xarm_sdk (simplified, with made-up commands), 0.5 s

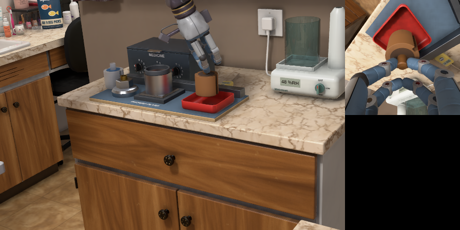R 836 -464 129, 28 -25 -93, 67 74 0, 12, tips 19 -14 146, 18 14 146, -18 5 143, -18 -6 143. Camera -345 -1205 517, 75 56 -35, 57 -82 -8
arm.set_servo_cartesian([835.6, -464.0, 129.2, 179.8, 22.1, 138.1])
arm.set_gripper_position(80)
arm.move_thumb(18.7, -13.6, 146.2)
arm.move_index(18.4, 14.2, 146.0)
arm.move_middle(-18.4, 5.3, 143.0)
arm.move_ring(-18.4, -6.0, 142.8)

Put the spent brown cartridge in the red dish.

arm.set_servo_cartesian([835.8, -463.7, 114.9, 179.8, 22.1, 138.1])
arm.set_gripper_position(0)
arm.move_thumb(18.6, 0.1, 140.2)
arm.move_index(18.4, -4.6, 137.2)
arm.move_middle(-18.4, -5.2, 138.0)
arm.move_ring(-18.4, 4.5, 137.9)
